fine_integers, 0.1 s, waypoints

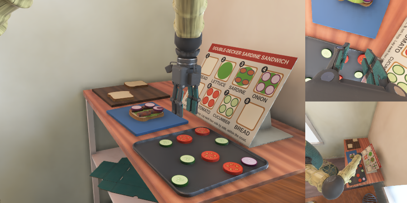R 692 -336 86, 0 1 -100, 97 -24 0, 46. Base. Camera 40 -897 394, 64 70 -32, 74 -67 0
69244,-33646,8594,-24639,-19368,-174,4642,0,0,0

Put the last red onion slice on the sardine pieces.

68278,-43555,8027,-24960,-19008,-52,4643,4,1,1
